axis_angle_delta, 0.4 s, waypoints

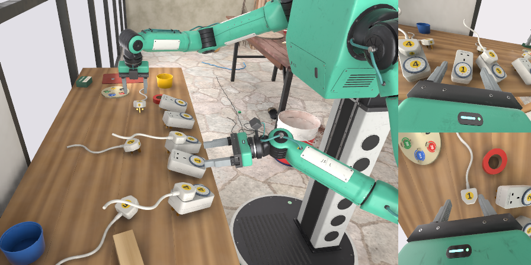R 677 -304 90, 0 -19 -98, -100 3 0, 67. L 464 139 72, 96 -16 -22, -16 -99 1, 82. Base. Camera 633 829 572, -17 -84 -52, -98 17 5

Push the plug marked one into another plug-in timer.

right position: -1.4 -0.3 -2.5; rotation: -0.09 -0.66 -0.75 0.7
left position: 1.3 0.0 -2.5; rotation: 0.74 0.03 -0.67 0.7
